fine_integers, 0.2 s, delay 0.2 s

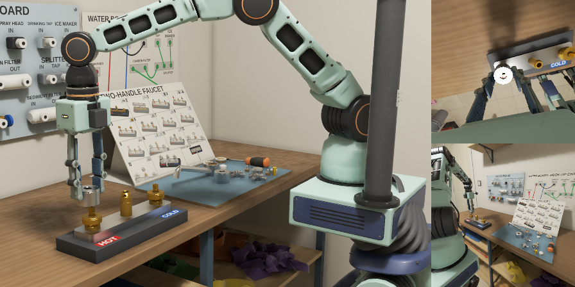R 425 438 139, 0 -1 -100, 0 -100 1, 46. Base. Camera -403 1182 467, 55 -81 -21, -82 -57 1
42519,43766,13870,31335,15,-35,4630,0,0,0

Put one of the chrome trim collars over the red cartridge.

41735,43782,13750,31335,151,-42,3685,-14,-15,-1
